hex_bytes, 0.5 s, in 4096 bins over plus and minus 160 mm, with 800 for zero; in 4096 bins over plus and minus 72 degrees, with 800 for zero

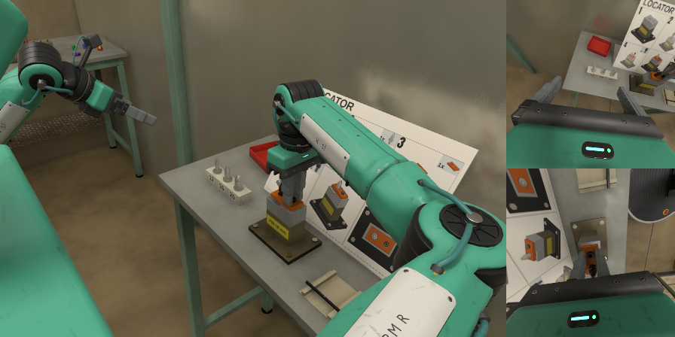R 84 465 635, 0 100 -1, -78 -1 -63, 19. L -256 341 780, 60 62 50, 65 -2 -76, 110. Base. Camera 1442, 0 53 85, 100 0 0

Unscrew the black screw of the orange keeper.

8028007FC8037FC80CFF9800800800800800800000800800800
